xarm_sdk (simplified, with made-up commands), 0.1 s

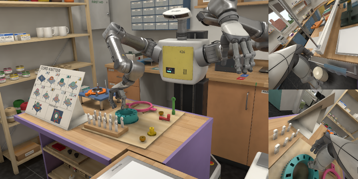R 631 -92 925, 0 0 -100, 6 -100 0, 34, tips 14 25 134, 25 76 136, 7 76 136, -11 43 71. L 681 465 1195, 0 0 -100, -72 -69 0, 104, tips 9 10 133, 25 -112 135, 6 -113 135, -11 -113 131. Base. Camera 1480 651 1362, -77 -57 -30, -58 81 -5
right.set_servo_cartesian([630.7, -92.4, 925.4, 179.9, 0.3, 3.4])
right.set_gripper_position(280)
right.move_thumb(14.4, 25.4, 134.1)
right.move_index(25.2, 75.9, 135.9)
right.move_middle(6.5, 75.8, 135.6)
right.move_ring(-10.6, 43.2, 71.3)
left.set_servo_cartesian([681.4, 464.7, 1194.8, 180.0, 0.2, -46.0])
left.set_gripper_position(850)
left.move_thumb(8.8, 9.9, 133.1)
left.move_index(24.9, -112.4, 134.9)
left.move_middle(6.5, -112.6, 135.3)
left.move_ring(-11.3, -113.2, 131.3)
base.move(0.0, 0.0, 0.0)

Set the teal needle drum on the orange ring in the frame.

right.set_servo_cartesian([630.6, -92.1, 916.6, 179.9, 0.3, 3.4])
right.set_gripper_position(282)
right.move_middle(6.5, 75.9, 135.6)
right.move_ring(-10.6, 43.2, 71.4)
left.set_servo_cartesian([681.3, 464.7, 1194.9, 180.0, 0.2, -46.0])
